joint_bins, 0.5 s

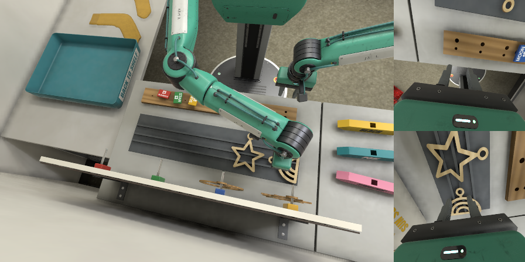R joints 85 -7 -86 60 83 -91 -22, 636 150 78, 1 0 -100, -100 4 -1, 38. L joints 117 41 -122 135 95 -66 -96, 400 162 94, 1 -1 -100, -5 -100 1, 38. Torso joints 618. Base. Camera 822 23 837, -29 -20 -94, -21 97 -14

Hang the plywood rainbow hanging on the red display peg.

116 129 123 128 119 137 128 87 128 128 128 128 128 128 128 87 128 128 128 128
